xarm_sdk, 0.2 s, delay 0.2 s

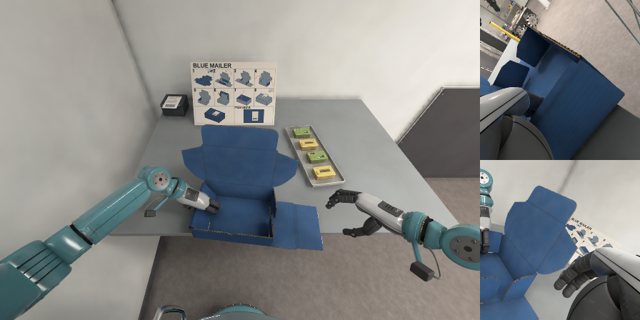R 347 -260 165, 18 41 -90, 84 41 35, 57, tips 15 10 124, 22 82 125, 4 83 125. L 446 137 21, 21 3 -98, 12 99 6, 75, tips 15 -2 124, 21 -92 125, 4 -92 125. Base. Head 0 48. Camera 118 0 644, 67 0 -74, 0 -100 0
right.set_servo_cartesian([346.8, -259.8, 165.0, 158.5, -15.6, 122.4])
right.set_gripper_position(509)
right.move_thumb(15.4, 10.2, 123.8)
right.move_index(21.6, 82.3, 125.0)
right.move_middle(4.5, 82.9, 125.0)
left.set_servo_cartesian([446.5, 137.5, 20.8, 176.4, 12.0, 172.1])
left.set_gripper_position(668)
left.move_thumb(15.1, -1.5, 124.1)
left.move_index(21.2, -91.8, 124.8)
left.move_middle(4.2, -92.1, 125.3)
base.move(0.0, 0.0, 0.0)
head.move(0.1, 48.2)

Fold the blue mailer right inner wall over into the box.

right.set_servo_cartesian([292.3, -288.3, 108.0, 156.1, -28.4, 112.2])
right.move_thumb(15.4, 10.3, 123.8)
right.move_index(21.5, 82.5, 125.0)
right.move_middle(4.5, 83.0, 124.9)
left.set_servo_cartesian([446.0, 138.7, 6.6, 173.7, 11.8, 172.0])
left.set_gripper_position(701)
left.move_thumb(15.2, -1.3, 124.0)
left.move_index(21.9, -100.5, 123.9)
left.move_middle(4.1, -90.5, 125.3)
base.move(0.1, -0.1, 0.0)
